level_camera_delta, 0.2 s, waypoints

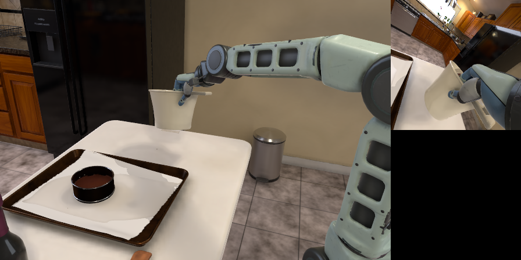R -35 333 903, -24 95 19, -62 -30 73, 0, tips 14 34 104, 17 47 105, 4 41 106, -11 41 101, -23 41 92. Camera 554, 1 43 90, 100 -3 0

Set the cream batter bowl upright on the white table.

R525508530510496506500t496527485i500481490m500498499r501499500l500498499
